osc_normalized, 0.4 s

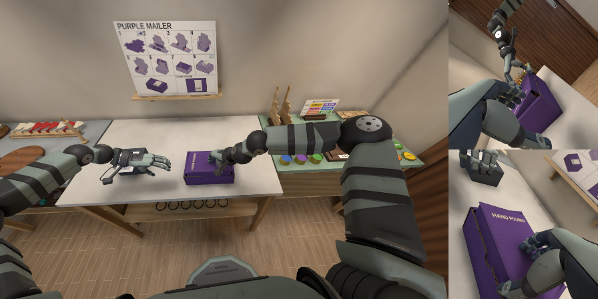R 498 -9 101, -4 19 -98, 89 46 5, 60, tips 13 3 105, 18 74 105, 3 79 105, -11 74 103. L 495 213 111, 0 -45 -89, 2 89 -45, 68, tips 12 1 105, 18 -80 106, 3 -79 106, -10 -80 103. Base. Camera 132 -6 626, 66 -8 -75, -11 -99 0

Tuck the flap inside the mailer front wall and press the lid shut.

[-0.010, 0.001, -0.099, 0.000, 0.000, 0.000, -0.47, 0.000, 0.000, 0.000, 0.000, 0.000, 0.000, 0.000, 0.000, 0.000, 0.000, 0.000, 0.000, -0.010, 0.029, 0.019, 0.000, 0.000, 0.000, -0.69, 0.000, 0.000, 0.000, 0.000, 0.000, 0.000, 0.000, 0.000, 0.000, 0.000, 0.000, 0.000, 0.000, 0.000, 0.000]
